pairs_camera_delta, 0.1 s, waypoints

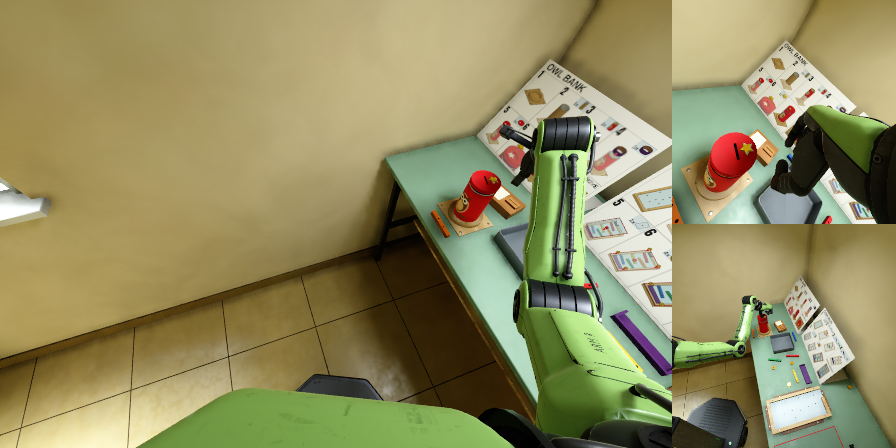R 445 -112 683, 2 52 85, 72 -60 35, 12, tips 18 27 106, 17 66 107, 6 44 74, -10 40 66. Base. Camera 722, 0 -56 -83

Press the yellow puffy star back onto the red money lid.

position x=-13 y=-22 z=+28 rotation rx=-1.2 ry=-2.3 rz=-2.8 thumb thumb_x=-1 thumb_y=+0 thumb_z=+1 index index_x=-1 index_y=+0 index_z=+0 middle middle_x=+0 middle_y=+0 middle_z=+1 ring ring_x=+0 ring_y=+0 ring_z=+0 | base forward=+0 left=+0 turn_left=+0.0
